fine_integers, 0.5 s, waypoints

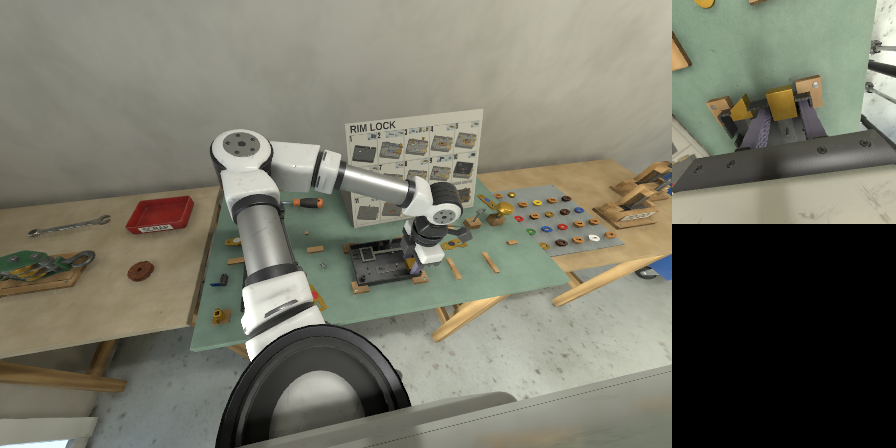R 514 -265 23, 0 0 -100, -100 0 0, 40. Base. Head -10 50. Camera 246 -13 550, 63 -11 -77, -17 -99 0
51371,-26532,2284,22181,-22224,59,3955,0,0,0,-1728,8711

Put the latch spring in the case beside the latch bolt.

51427,-26191,4727,22019,-22362,75,3853,-13,-7,1,-1741,8708
